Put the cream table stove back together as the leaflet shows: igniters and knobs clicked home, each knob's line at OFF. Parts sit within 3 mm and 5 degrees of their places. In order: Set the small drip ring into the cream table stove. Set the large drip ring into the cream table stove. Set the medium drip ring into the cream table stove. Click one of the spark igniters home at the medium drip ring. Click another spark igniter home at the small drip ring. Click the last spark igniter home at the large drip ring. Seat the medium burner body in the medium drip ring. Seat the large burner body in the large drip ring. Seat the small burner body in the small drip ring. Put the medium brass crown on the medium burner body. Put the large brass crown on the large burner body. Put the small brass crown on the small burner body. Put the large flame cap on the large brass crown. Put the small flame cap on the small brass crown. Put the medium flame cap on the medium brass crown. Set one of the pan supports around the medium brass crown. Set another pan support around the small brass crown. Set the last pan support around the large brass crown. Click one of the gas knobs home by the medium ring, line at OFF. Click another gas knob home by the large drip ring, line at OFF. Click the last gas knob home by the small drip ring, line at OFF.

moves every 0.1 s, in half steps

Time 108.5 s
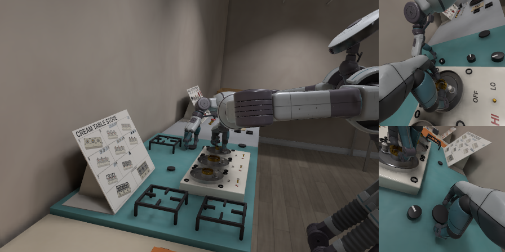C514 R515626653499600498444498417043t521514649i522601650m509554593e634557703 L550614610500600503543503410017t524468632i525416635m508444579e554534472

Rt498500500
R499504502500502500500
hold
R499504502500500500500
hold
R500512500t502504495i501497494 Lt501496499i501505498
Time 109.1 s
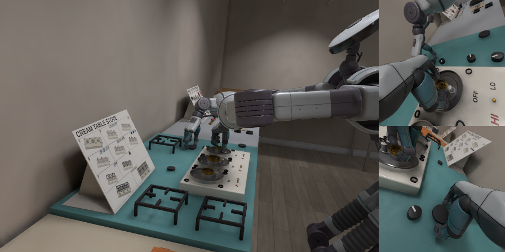C514 R515626653499600499444498417043t521515649i522601650m509554593e634557703 L550614610500600503543503410017t524468632i525415635m508444579e554535472

R499524502t503508488i502493489 L500500500t500501500i500501500
R500530500t503511485i502491486 L500498500i500499500
R500524500t501506495i499500501
Rt499501506i499497505m500500498 Lt500501500i500499500
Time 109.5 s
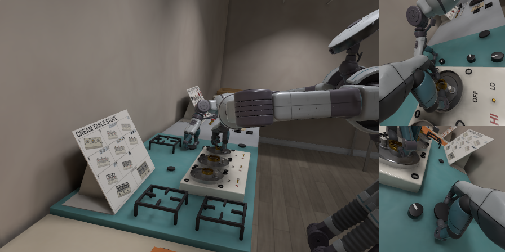C514 R515629653499600498444498417032t524522636i523596638m509554593e634558702 L550614610500600503543502410020t524469633i525414635m508444579e554534472

Rt499504508i500493506m500499496 Li500499500
Rt500509504i501491501 L497500501t500505500i500496500
Ri501490498m500500496 L496496502
R499514502t501509497i502489495m500500496 L496488502m500500501
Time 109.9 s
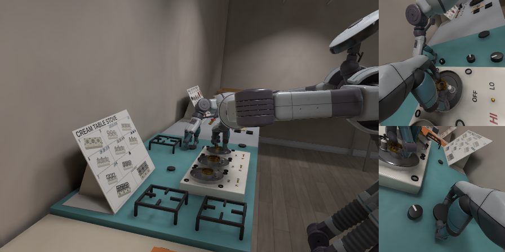C514 R515628653499600499444498417032t522522643i523595645m509553589e634558702 L550613610500600503543503410025t524473633i525410635m508444579e554534472

R499500502m500500496e501492503 L497478501t500502500i499498500m500501506
R499474502t501509497m500500496e503482507 L486474493500502500500t500502500m500500507
R500436500e504470512 L470476480500504500500m500500507
R502408489i501491498m500500496e505462513 L449484461500508500500m500500507e509470465
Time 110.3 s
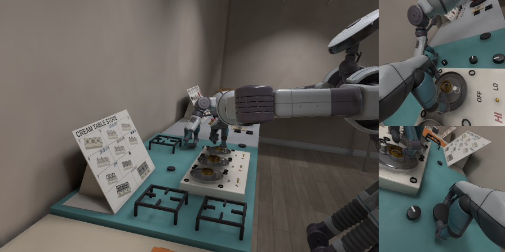C514 R515623653499600499444498417033t523521642i523594642m509554584e634554703 L547609608500600502542502409028t524475633i525409635m508444586e554531469

R509398472500504500500e505460513 L427494443500514500500m500501506e512470455
R514412451500506500500m500501497e505464513 L405498430500516500500m500501505e518472449
R520438431500508500500e503472509 L398502423501518498500e518486449
R523464417498510499500e499482504 L394502420501518498500e518496456
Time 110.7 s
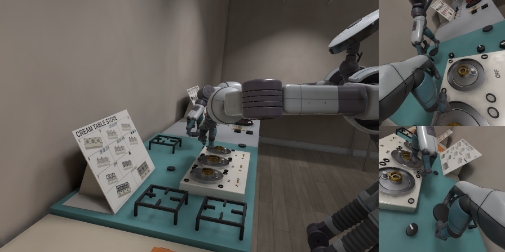C514 R517606644498600499441498419033t522521641i523594642m509554580e636547706 L530609595500600502532502405028t524476633i525409635m508446592e557526460

R528484410498510499500m500501498e497490501 L393504422500518500500
R530496407498510499500e495498497 L395518423500518500500
R531500405500510500500e490500493 L396536422498518499500
R528500405500512500500e486496493 L399554424498518499500
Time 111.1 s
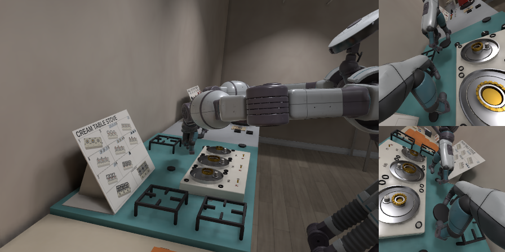C514 R523604626499600499435498424034t522521641i523594642m509555578e635546705 L508612580501600502520502402028t524476633i525409635m508446593e560530454

R528500405500512500500e481498489 L408566430500516500500
R527500407497510501500e479500485 L426560445500514500500
R528496405497510501500 L450540463499510502500
R530496407500510500500 L474520482
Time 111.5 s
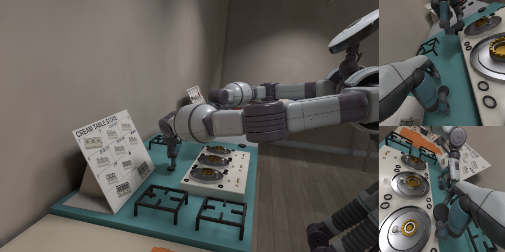C514 R528604606499600498429498430034t522521641i523594642m509555578e630546703 L493623569502600502510502401028t524476633i525409635m508446593e560541456

R533500406500510500500 L491510492
R531498405499510502500
R528500405499512502500e459512465
R527500407500510500500e456510462
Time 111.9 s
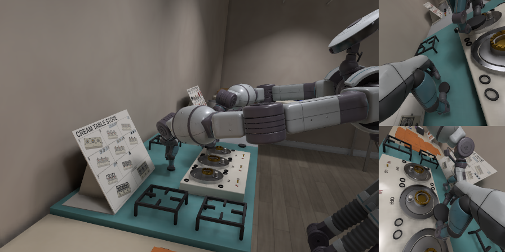C514 R534604587498600498424498435034t522521641i523594642m509555578e623548697 L491624568501600502510502401028t524476633i525409635m508446593e560542457

R528500410500510500500e457512461
R524500422500508500500 L500500500
R519504440500508500500
R512512465
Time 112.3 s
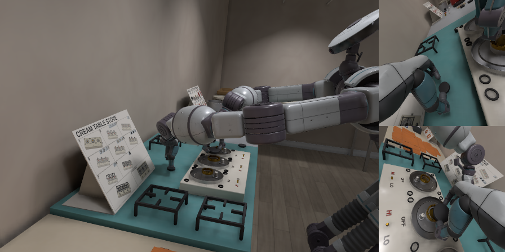C514 R539604571499600499420498440034t522521641i523594642m509555578e615551689 L491625567501600502510502401028t524476633i525409635m508446593e560542457

R507518483
R502516497
R500508500
hold
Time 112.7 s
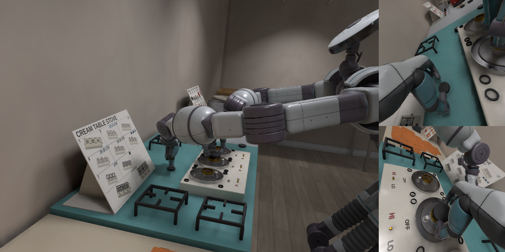C514 R539607569499600499419498441034t522521641i523594642m509555578e614553688 L491625568501600502510502401028t524476633i525409635m508446593e560542457

hold
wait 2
R500500500 L500502500
R498502499 L500506500502500501500
R498504499499500497500 L500510500
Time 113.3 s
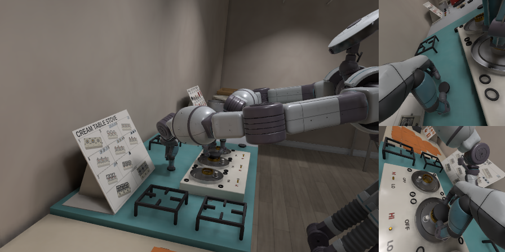C514 R539608569499600498419498441034t522521641i523594642m509555578e614554688 L491625568501600502510502401028t524476633i525409635m508446593e560542457

R498506499 L500514500
R500508500t502511498 L500512500
R500510500 L500512500
R500508500 L500510500
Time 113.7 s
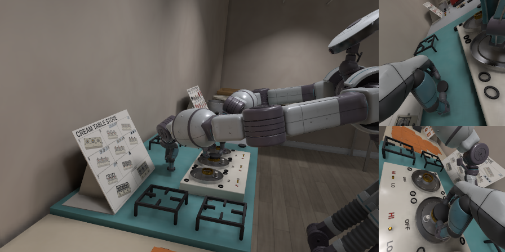C514 R539609569500600498419499441033t523521641i523594642m509555578e614554687 L491628568501600502510502401028t524476633i525409635m508446593e560544457

R500508500 L500510500
R501506498 L500510500
L500512500
L500510500
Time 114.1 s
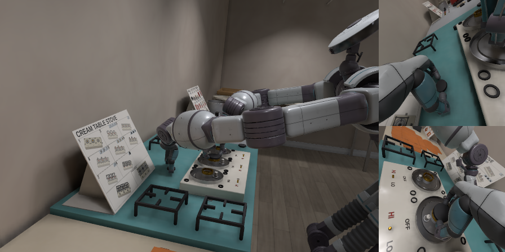C514 R539610569500600498419499441033t523521641i523595642m509555578e614555687 L491630568500600502510502401028t524476633i525409635m508446593e560545457

L500506500
hold
hold
R500502500t501505499i501495499 L499508502499500502500t500497500i500503500
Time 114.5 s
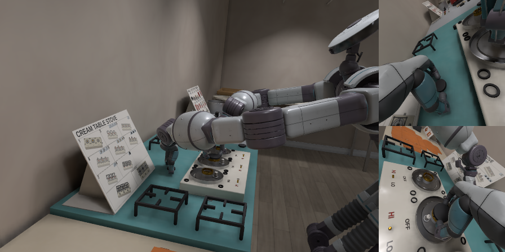C514 R539610569500600498419499441033t523521641i523595642m509555578e614555687 L491630568500600502510502401028t524476633i525409635m508446593e560546457

R500500500t501500500i500499500 L499514502t500493500i501507500
Rt500499501i500500501 L499514502t500490500i501510500
Rt499500502i499500502 Lt500497500i500501500
Rt499499503i500501503 Lt500498500i500502500m500500498
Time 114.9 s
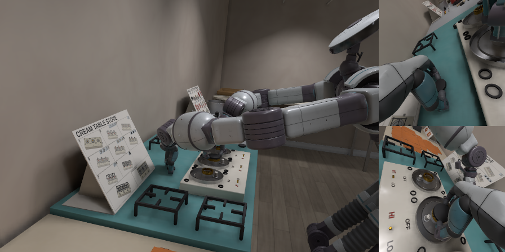C514 R539610569500600498419499441036t523520642i523597644m509555578e614555687 L491631568500600502510502401019t524470633i525414634m508446593e560546458

Rt499499504i499501504 Lt501495498i501504498m500501496
R499498502t499499504i499502505 Lt501494499i501506499
R499490502 L501506498t501493499i501508499m500500496
R498480499t499498502i500501501m500499505e496482502 L501494498i501508499m500500496
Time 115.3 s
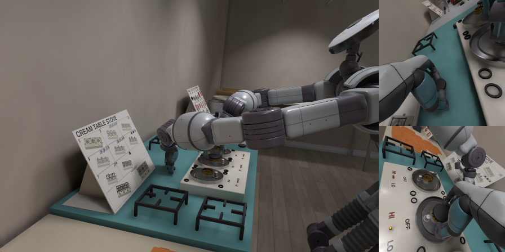C514 R539609569500600498419499441038t522518647i522599649m509555578e614555687 L491631568500600502510502401018t524469632i525415634m508446588e560546458

R500470500t500500497i500500497m500499515 L504478501t501492498i501508498m500500496
R505462511t501501496i501499498m500499514 L515448510500498500500i501509498m500500496e500464486
R512458528t500504497i500498500m500500508 L530420523500494500500e498444482
R528470558t500500498i500500498m500501502 L552402541500492500500t500491498m500500496e499434480
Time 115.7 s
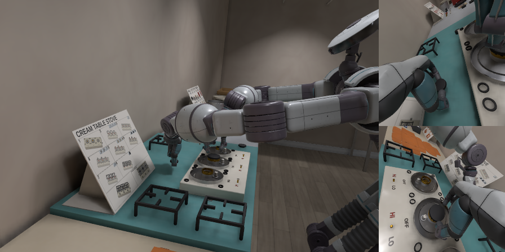C514 R541602572500600498419499441035t522520643i522598648m509554592e615550690 L495620571500600502513502401018t524469633i525415635m508446583e560540456

R542486584t500499500i500500499 L569404552500488500500e501432484
R552498608t501503500i501495499m500500498 L580424560500486500500m500499497e499438494
R556500621500500500500t500499498i500500498m500500501 L585448563500486500500e497446501
R559502626t500501500i500499500m500500501 L585478563501486498500e493462514
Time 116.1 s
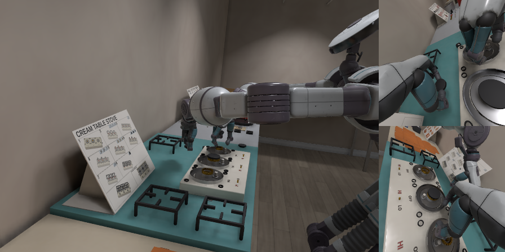C514 R551601594499600498419498441034t523521642i523595645m509554592e633547704 L512606583499600502522502402018t524469633i525415635m508445580e560527454

R559500626t500504499i500496499m500500498 L585490563501486498500m500499499
R558498624t500499498i500501498m499500500 L582496564501486498500
R559502626t500501499i500499499 L586502562501486498500
R558500627t500504499i500497499m500500498e636468549 L585498563501486498500
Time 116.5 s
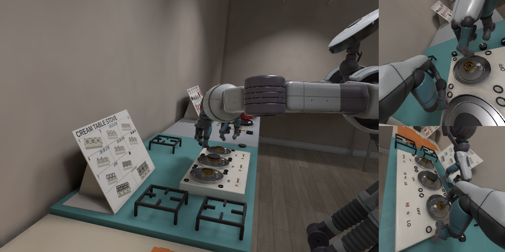C514 R564601619499600499419498441033t523521641i523595644m508554592e660542718 L529606595499600503532503405018t524469633i525415635m508444579e558523459

R559500626500500500500t500498499i500502498m500500501e635462539 L585496563501486498500
R559500626e637464531 L582498561500486500500
R559502626m500500502e633464521 L577498558500486500500
R559514626 L560506546500490500500
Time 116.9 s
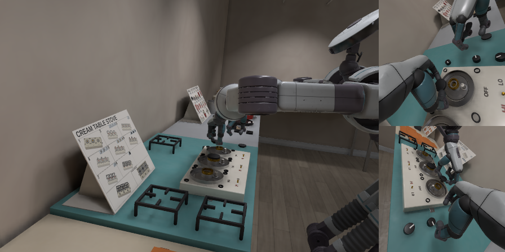C514 R576601644498600499419497441035t523520640i523597642m508554593e688534724 L545605607500600503541503409018t524469633i525415635m508444579e555524467

R559532626 L543514532500492500500
R559554626 L523520516
R557572622 L510520507e498508511
R551578605 L502512501
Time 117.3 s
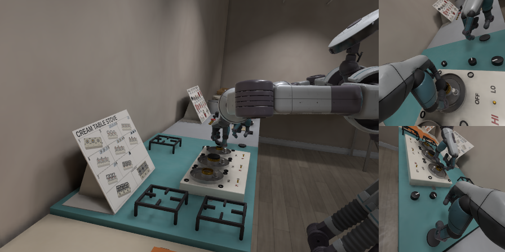C514 R588612669498600499419498441036t523520640i523597642m508554593e709530724 L550609610499600503543503410018t524469633i525415635m508444579e554528472

R539570585
R526554554
R512534528
R503514509
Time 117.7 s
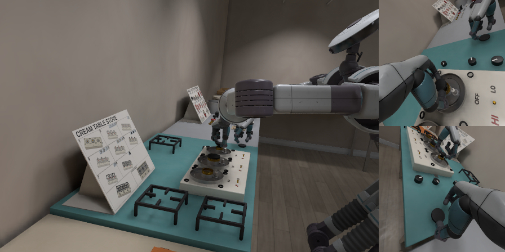C514 R593622679498600498419498441036t523520640i523597642m508554593e715528723 L550609610499600503543503410018t524469633i525415635m508444579e554527472

hold
R502500501 L500500500
hold
Lt502491497i501509496
hold
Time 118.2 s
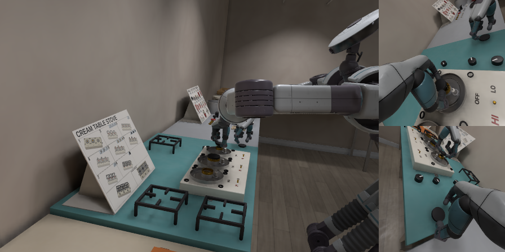C514 R593622679499600499419498441036t523520640i523597642m508554593e715528723 L550609610499600503543503410018t524469633i525415635m508444579e554527472

hold
R499502497 L501502498
R499506497501502503500 L504506498
R501510498 L504510498
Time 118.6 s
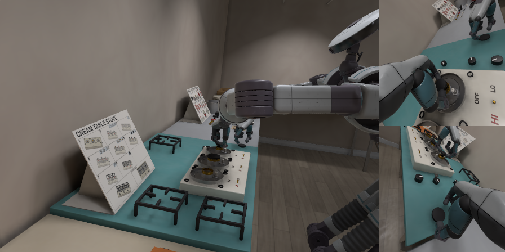C514 R593623679498600499419498441036t523520640i523597642m508554593e715528723 L550609610499600503543503410019t524469633i525415635m508444579e554528472

R503512499 L501510498
R500510500 L500508500
R500510500 L500508500
R500510500 L500510500
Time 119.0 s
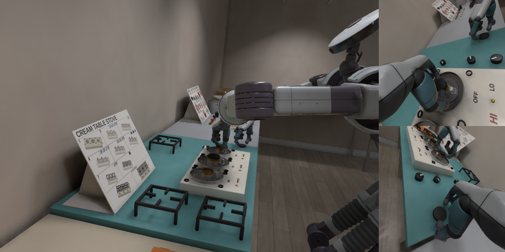C514 R593625679497600499419497442036t523520640i523597642m508554593e715529723 L550611610500600503543503410018t525469633i525415635m508444579e554529472

R500510500 L500510500
R500510500 L500506500
R500510500
R500510500 L500502500
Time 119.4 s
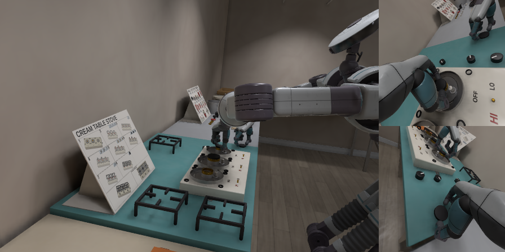C514 R593627679497600499419497442036t523520640i523597642m508554593e714529723 L550613610499600503543503410018t524469633i525415635m508444579e554530472

R498510499
R498508499
hold
Rt500500501
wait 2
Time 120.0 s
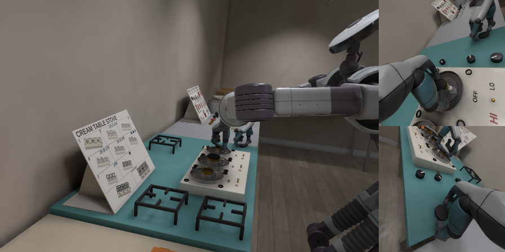C514 R593628679498600499419498442035t522520640i523597642m508554593e714530723 L550613610499600503543503410018t524469633i525415635m508444579e554530472

R500514500t501504493i501496494 L500500500t501496499i501505499
R500524500t502507493i502493493 L500498500t500501500i500501500
Rt502510495i502490495 Li500499500
R500512500t501500501i500499500
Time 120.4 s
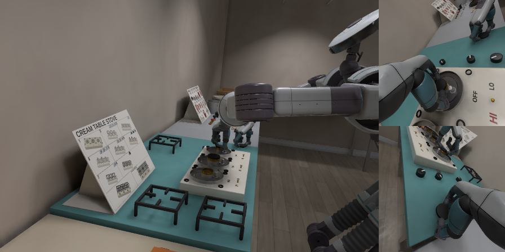C514 R593630679497600499419497442027t524526633i525591635m508554593e713530723 L550612609499600503543503410020t525470633i525414635m508444579e554530472

Rt500502502i500497501m500500497 Lt500501500
Rt501505501i501494500m500499496 Li500499500
Rt501507500i501493499 L499496502t500505500i500496500
R500510500t501510496i502489496m500500496 L499490502
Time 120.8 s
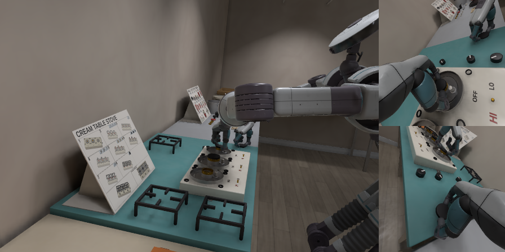C514 R593630679497600499419497442026t524526634i525591636m508554589e713530723 L550612609499600503543503410023t525472633i525412635m508444579e554530472

Rm500500496 L499484502m500500501
Rm501500496 L499476502t500501500m500501506
Ri501491498m501500496 L497462501m500502509
L500450500m500502509e500464500
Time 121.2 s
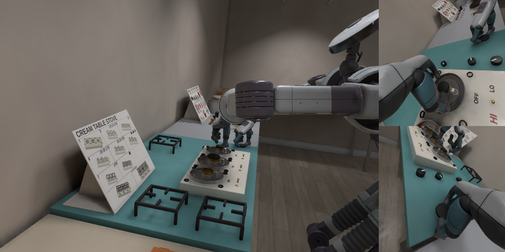C514 R593630679497600499419497442025t524527633i525589634m509554584e713530723 L550607609499600503543503410027t525475633i525409635m508446584e554527471

Rm500500496 L500454500499500497500m500500507e500464500
L499468502m500499505e500476500
Rm500501497 L497486501e500490500
hold
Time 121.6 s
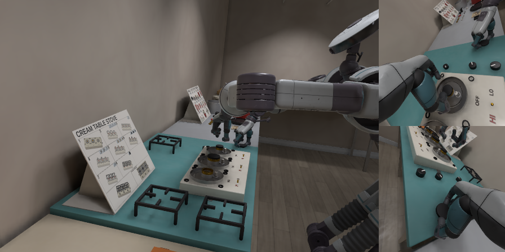C514 R593630679497600499419497442025t524527633i525590635m509554580e713530723 L550600609500600503543502410027t525475633i525409635m508446592e554522471

Lm500500501
Rm500501499
hold
Lt500501502i499497501m500500501
Lt500513511i499481505m499495514
Lt499534516i500457505m497467540
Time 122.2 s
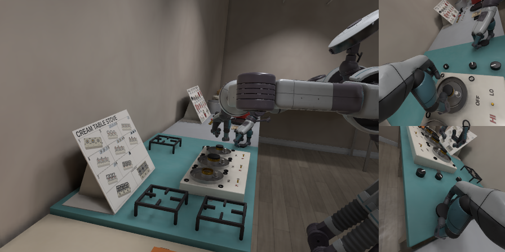C514 R593630679497600499419497442026t524527633i525590635m509556579e713531723 L550600609500600503543502410033t525478637i524404637m508445596e554522471

Lt498553506i504447498m497427543
Lt495554489i506452490m498406524
Lt495537483i505471490m500426501
Lt499519486
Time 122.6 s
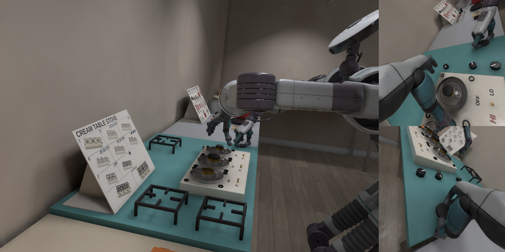C514 R593630679497600499419497442026t524527633i525590635m509556579e713531723 L550600609500600502543502410119t520536639i529344633m505354637e554522471

Lt502509491i501496498m501486494
Lt502503496
hold
R500502500 L498500496500498500500t500497502i500503503m500502503
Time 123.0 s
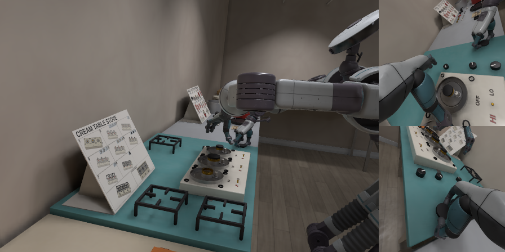C514 R593630679497600499419497442026t524527633i525590635m509556579e713531723 L550600609500600502543502410119t522545630i530341631m506340632e554522471

R499490497 L499500484500496500500t500493506i500507507m500506507
R495468489 L497500462500494500500t500490509i500510509m500510509
R487434469 L497500430500488500500t500489509m500506505
R476410443 L495500402500484500500t500496505i500505505m500506505e533500409
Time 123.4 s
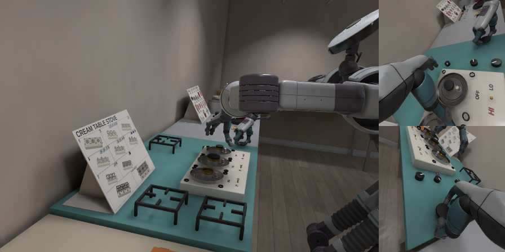C514 R592624677497600499419497442026t524527633i525590635m509556579e714530723 L549600602500600502547502412119t521536638i530350639m506349640e556523464

R466400411 L495500380500480500500t500498502i500504503m500504503e546498391
R455410389 L493500372500478500500e555498388
R450428378e416518506 L493502372498478499500t500498500e561500389
R445452375e396522504 L492502373498478499500t500498501i500499500m499500500e569502392
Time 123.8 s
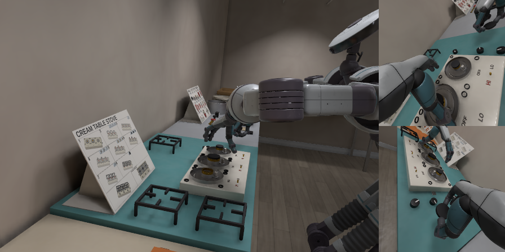C514 R584607656497600499419497442026t524527633i525590635m509556579e703531724 L548600577500600503560503420119t521533640i530353642m506352643e566523441

R446474373 L492500373498478499500t500501500i500501501m500501501e575500394
R447492372 L493500372498478499500t500504498i500500501m500500501e582502398
R449498373 L493500372498478499500t500500499i500501500e588498400
R448500375500500500500 L493500372498478499500t500499500i500502501m500501500
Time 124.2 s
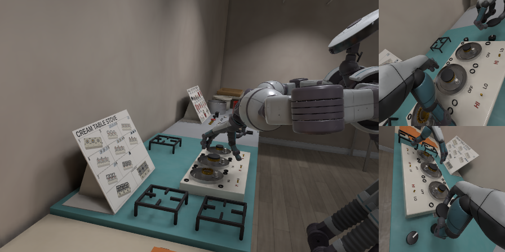C514 R572604631498600499419498442026t524527633i525590635m509556579e679538723 L546600552499600502572502430119t522535640i530353643m506352644e583523419

R448498375 L493500372498478499500t500501500i500500499m500501500
R449500373e365534456 L493504372498478499500t500498502i500499500
R449500373 L493508372498478499500t499500500i500502501m500501500
R449500373 L493512372498478499500t500494503i500506503m500503501
